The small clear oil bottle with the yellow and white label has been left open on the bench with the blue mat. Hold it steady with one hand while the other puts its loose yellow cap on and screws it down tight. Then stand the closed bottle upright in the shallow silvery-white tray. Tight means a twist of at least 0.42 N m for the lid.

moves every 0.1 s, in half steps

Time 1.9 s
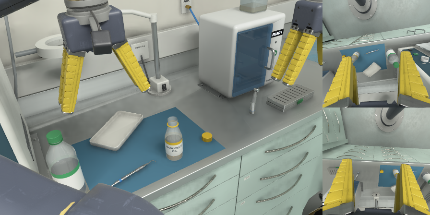C532 R572569384500600500411500455110e654530403 L470562359500600500411500455110e409526303

hold
R494506506 L500512504501492490500
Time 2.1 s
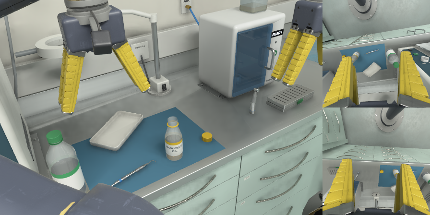C532 R572569384500600500411500455110e654530403 L470562359500600500411501455110e409526303

R485514514500500500460 L503530512502480477500
R475522523500500500460 L505548518502468463500
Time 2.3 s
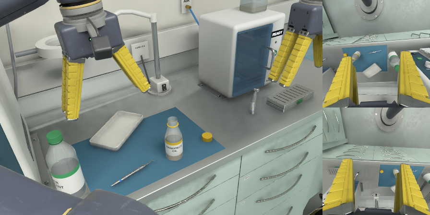C532 R570571386500600500411500455104e653531403 L470566360510599501416509447110e407531301

R471526528500500500460 L510560522507462451500
R468530535500500500460 L514562522512462448500
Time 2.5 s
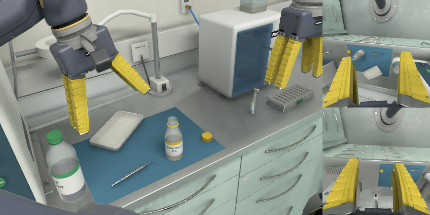C532 R566575390500600500411500455073e649533405 L472574363531595509430529435110e403545294

R459538540500500500464 L515556519514468448500
R455542545 L519548514515472450500
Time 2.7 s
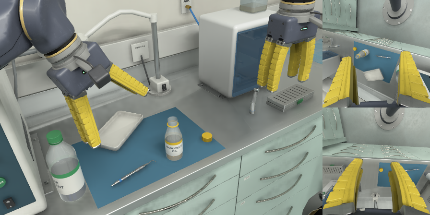C532 R562578394500600499411500455068e647534405 L473577365542590515439540431110e402549290

R455542545 L520544513517476452500
R455542545 L521542510518478453500
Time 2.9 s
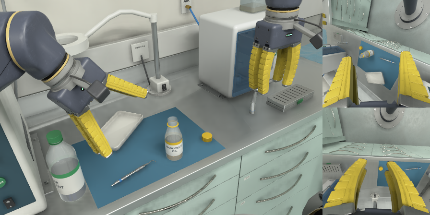C532 R558582398500600499411500455051e643536406 L475582366554581523453552429110e400555282

R455544545e462530510 L524540511516480454500
R455542548e459530510 L525538510514480455500
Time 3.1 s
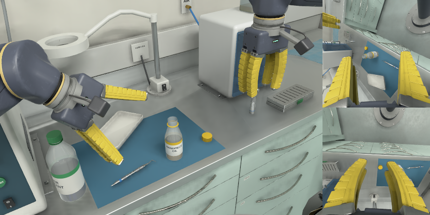C532 R553587403500600499411500455051e639539407 L478586367564570531467562429110e400559275

R454542546 L527538509514482458500
R455542545 L530538509514482458500
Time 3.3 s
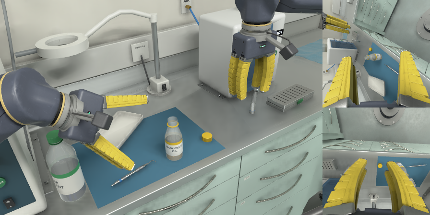C532 R548591408500600499411500455051e635541408 L481590368571559539481569431110e400562269

R454542543 L531540511512480459470
R455544545 L534542512511478458500
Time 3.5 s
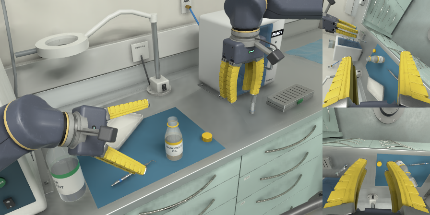C532 R544595412500600499411500455051e630543409 L484594369576547546496573432110e400565266

R455544545 L537544514508476457500
R459544540 L535546518504472457500
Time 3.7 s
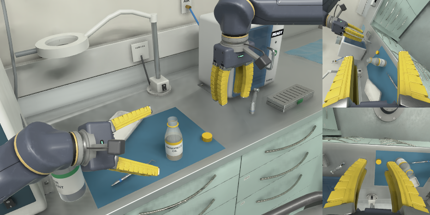C532 R539600417500600499411500455051e626546409 L487598371578533553513574435098e400568264

R468542535 L532544520500472460500e508550502
R472540530 L530544521497470462500
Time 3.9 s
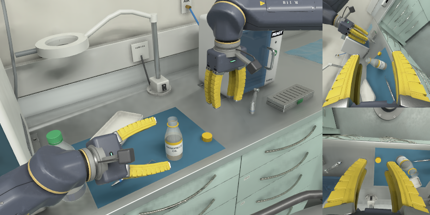C532 R536604420500600499411500455051e622548409 L491603373576523561530571436080e401574264

R471544528e469534500 L527548528489464457500
R471548528 L524552534483458451500
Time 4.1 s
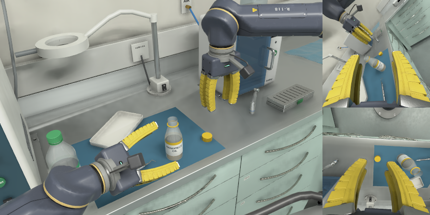C532 R533609423500600499411500455051e619551409 L493608376570514570549562438080e403582264

R472556530 L519554540476454447500
R475562528 L509552544472450444500
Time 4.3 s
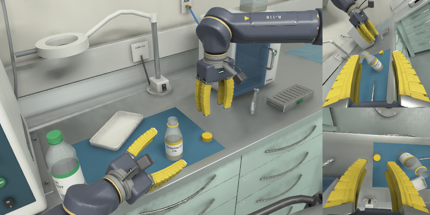C532 R529616427500600499411500455051e613556408 L495615382557508582573540445080e410600265

R478562521 L503550546469446444500
R484556515 L496550545468446447500
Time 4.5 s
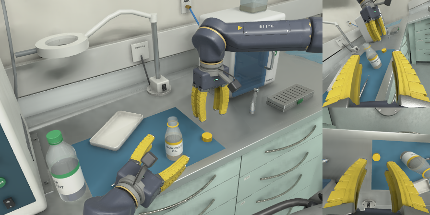C532 R528621428500600499411500455051e612558408 L494619385546507589585524454080e412605265

R489546512 L495540537472454456500
R495542508 L495530529478464466500
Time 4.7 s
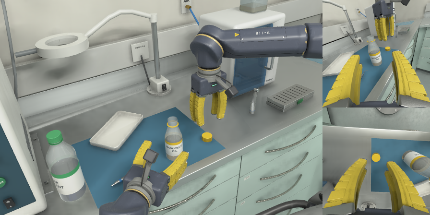C532 R527627429500600500411500455051e610563408 L494624389531511594595504468080e420617267

R498530504 L497516518487476480500
hold
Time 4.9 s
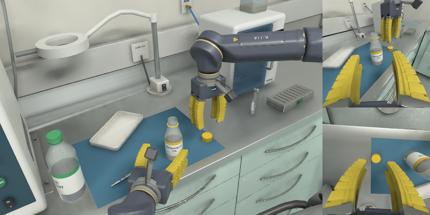C532 R527629429500600500411500455051e610563407 L493624390527512595596500473080e421619268

hold
L500498500500500500500
hold
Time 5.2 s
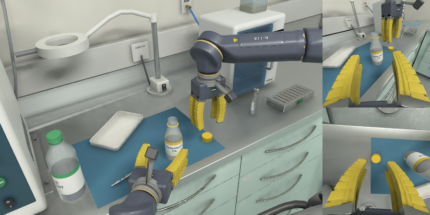C532 R527629429500600500411500455051e610564407 L493624390527512596596500473080e421619268

hold
R500502500 L501500502
R500512500e499516498 L505508516
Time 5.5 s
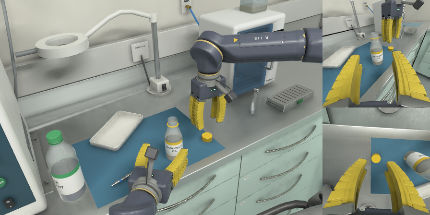C532 R527629429500600500411500455051e610564407 L493624390527512596596500473080e421619268

R500526500 L509516532
R501538502 L514528552
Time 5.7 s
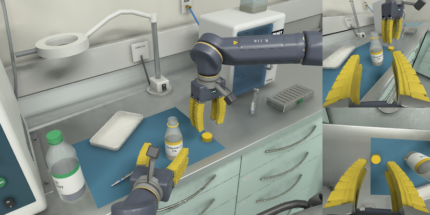C532 R527631429500600500411500455051e610566407 L494626393527512596596500473080e423621271

R501544502 L520534565
R500548500 L523532573
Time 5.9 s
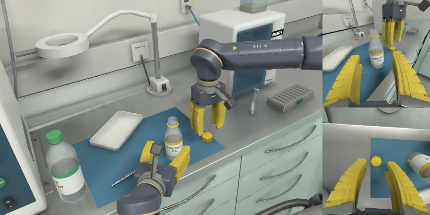C532 R527635430500600500411500455051e609569407 L496629400527512596596500473080e426625276

R500546500 L521524574
R500538500 L518516562
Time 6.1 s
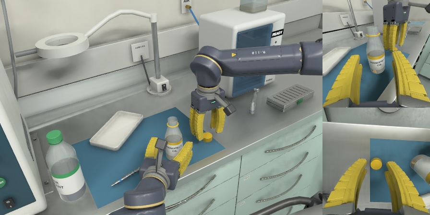C532 R527640430500600500411500455051e609572406 L498632407527512596596500473080e429627283

R500528500500500500460 L513508546500500500460
R500514500500500500460 L507504522500500500460
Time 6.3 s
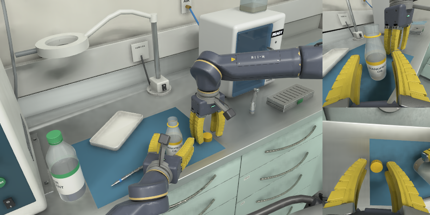C532 R527643430500600500411500455051e609573406 L500633413527512596596500473080e431628288

R499506498500500500460 L503500508500500500460
R500500500
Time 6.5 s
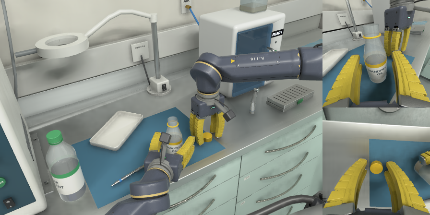C532 R527644430500600500411500455045e609574406 L500633414527512596596500473080e432628289

R500500500500500500460
R500498500500500500467 L499500498500500500460
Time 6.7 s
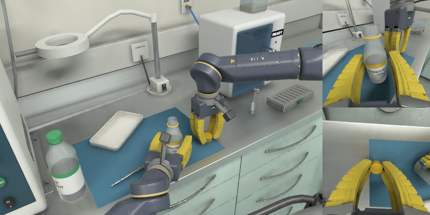C532 R527644430500600500411500455021e609574406 L500633414527512596596500473058e432628289

L499500498500500500460
L500500500500500500460
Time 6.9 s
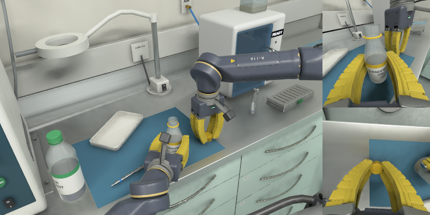C532 R527644430500600500411500455020e609574406 L500633414527512596596500473048e432628289

L500500500500500500490
L500500500500500500490
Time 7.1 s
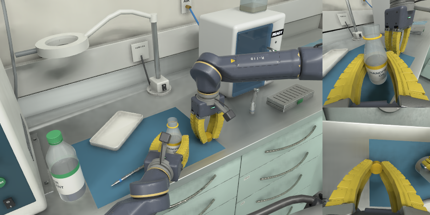C532 R527644430500600500411500455020e609574406 L500633414527512596596500473045e432628289

L499500498500500500490
L500500500498500501490
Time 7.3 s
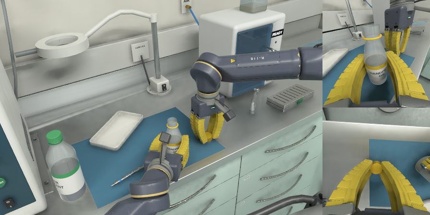C532 R527644430500600500411500455020e609574406 L500633414527512596596500473045e432628289

L500500500498500501490
L500500500500500500500
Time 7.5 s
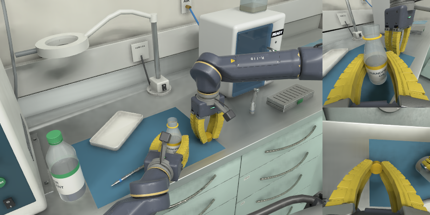C532 R527644430500600500411500455020e609574406 L500633414527513595596500473045e431628289

hold
hold
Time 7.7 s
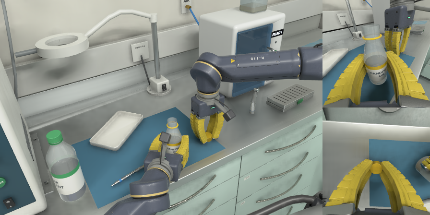C532 R527644430500600500411500455020e609574406 L500633414527512596596500473045e432628289

hold
R499478498
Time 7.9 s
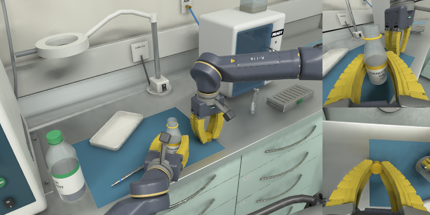C532 R527644430500600500411500455020e609574406 L500633414527512596596500473045e432628289

R498450497
R493414497e503452508
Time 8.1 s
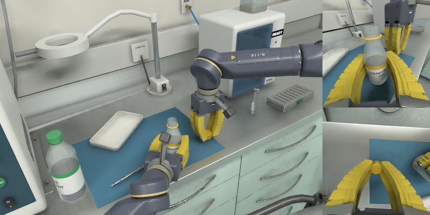C532 R526639429500600500411500455020e609571406 L500633414527512596596500473045e431628289

R490394495500500500500e498438508
R481384489e489428505
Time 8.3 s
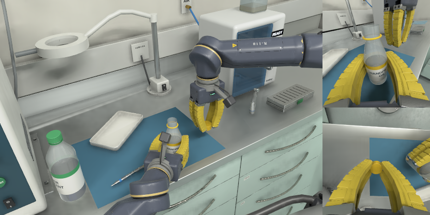C532 R526629429500600500411500455020e609565407 L500633414527512595596500473045e431628289

R470388479e475426502
R451402467e456436495
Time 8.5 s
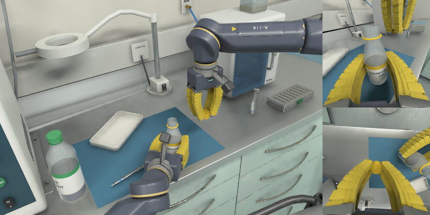C532 R523617427500600500411500455020e607557408 L500633414527512596596500473045e432628289

R433418455e439448489
R416444447e423464483
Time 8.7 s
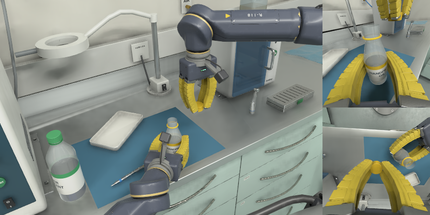C532 R516608423500600500411500455020e601552406 L500633414527512596596500473045e432628289

R410466441e417480477
R422486448
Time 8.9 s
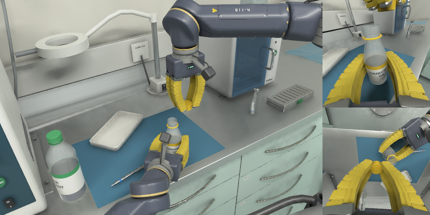C532 R507604417500600500411500455020e592549404 L500633414527512596596500473045e432628289

R442498461
R469506482
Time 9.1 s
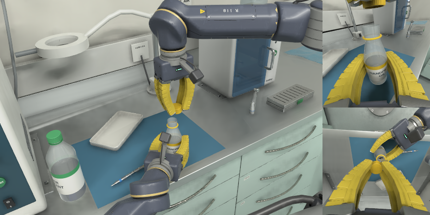C532 R501604412500600500411500455020e586549402 L500633414527512596596500473045e432628289

R488508493
R500506500
